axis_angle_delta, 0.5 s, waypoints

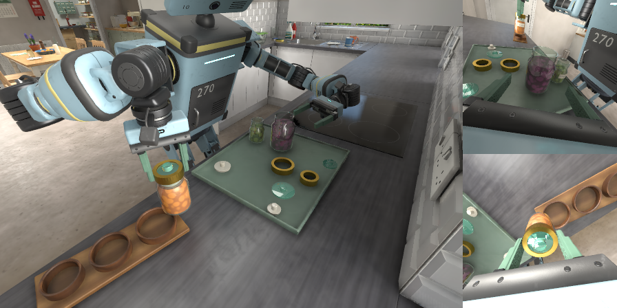R 394 -461 1082, 0 1 -100, -44 -90 -1, 64. L 477 102 1012, -44 -86 -27, -89 45 1, 110. Base. Camera 742 -659 1381, -53 63 -57, 78 63 -2

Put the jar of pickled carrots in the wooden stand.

right position: -3.7 -14.7 0.2; rotation: -0.01 -0.03 1.00 21.4; gripper: 5.4
left position: 0.0 0.0 0.0
